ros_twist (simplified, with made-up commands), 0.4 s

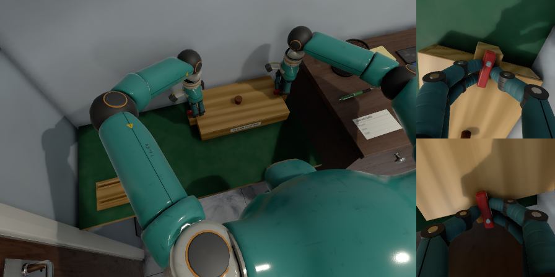R 547 -197 70, 1 1 -100, 98 -20 0, 12, tips 0 -15 145, 12 12 146, -12 17 147. L 545 149 72, 1 1 -100, 98 21 1, 12, tips 0 15 146, 12 -12 146, -12 -17 148. Base. Camera 10 218 814, 47 -10 -87, -26 -97 -3

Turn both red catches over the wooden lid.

right_twist: {linear: {x: 0.000, y: 0.000, z: 0.000}, angular: {x: 0.00, y: 0.00, z: 0.00}}
right_gripper: {position: 0.031}
right_thumb: {thumb_x: 0.000, thumb_y: -0.032, thumb_z: 0.002}
right_index: {index_x: 0.000, index_y: 0.027, index_z: 0.001}
right_middle: {middle_x: 0.000, middle_y: 0.017, middle_z: 0.001}
left_twist: {linear: {x: 0.000, y: -0.001, z: -0.001}, angular: {x: 0.00, y: 0.00, z: 0.00}}
left_gripper: {position: 0.031}
left_thumb: {thumb_x: 0.000, thumb_y: 0.025, thumb_z: -0.001}
left_index: {index_x: 0.000, index_y: -0.025, index_z: 0.003}
left_middle: {middle_x: 0.000, middle_y: -0.021, middle_z: -0.001}
cmd_vel: {linear: {x: 0.000, y: 0.000}, angular: {z: 0.000}}
